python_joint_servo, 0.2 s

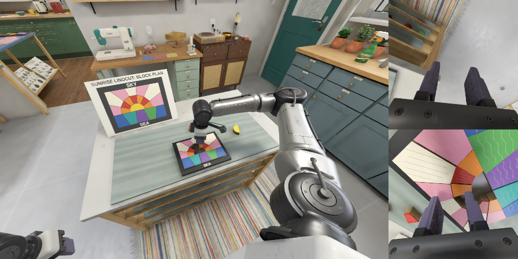R joints 85 86 -92 122 85 -83 11, 376 -435 813, 0 0 -100, -44 90 0, 37. L joints 82 34 -86 102 84 -92 47, 520 132 821, 0 1 -100, 35 94 1, 42. Torso joints 253. Base. Head -60 47. Camera 199 -69 1321, 34 -59 -74, -87 -50 0
right.servo_j([1.478, 1.496, -1.614, 2.138, 1.492, -1.455, 0.190])
right.gripper.move(0.037)
left.servo_j([1.438, 0.596, -1.496, 1.775, 1.458, -1.597, 0.815])
left.gripper.move(0.042)
torso.move(0.253)
base.move(0.000, 0.000, 0.000)
head.move(-1.049, 0.829)

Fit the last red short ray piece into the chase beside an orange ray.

right.servo_j([1.482, 1.448, -1.592, 2.006, 1.515, -1.471, 0.048])
right.gripper.move(0.041)
head.move(-1.047, 0.829)
